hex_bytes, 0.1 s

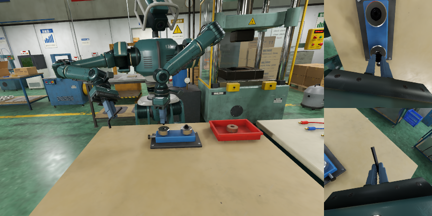R -203 228 568, 40 65 -65, -55 -40 -73, 7. L -10 315 696, 0 100 0, -30 0 -96, 15. Base. Camera 434, -2 34 94, 100 5 0

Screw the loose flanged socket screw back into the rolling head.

800800800800800800FFF801800814800800800FFF800800800
